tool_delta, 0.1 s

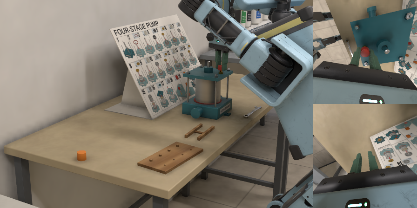R 294 378 2314, 0 100 -1, -67 0 -75, 20. L 262 436 1887, 0 100 0, -58 0 82, 25. Base. Camera 638, 0 30 95, 100 0 0

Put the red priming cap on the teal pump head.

R500500500500500500500 L501499505500500500475 B500500500
